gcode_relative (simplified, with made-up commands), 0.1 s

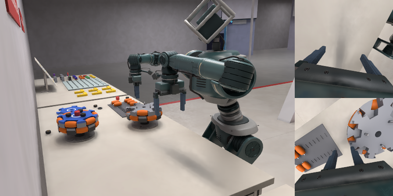R 405 -228 135, 0 1 -100, 1 100 1, 42. L 330 219 173, 0 -1 -100, -96 -27 0, 110. Base. Camera 587 1139 480, -17 -95 -26, -98 19 -4

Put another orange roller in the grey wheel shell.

T1 G91 G1 X-0.5 Y-23.8 Z-5.6 A-0.2 B0.1 C1.9 S41.5
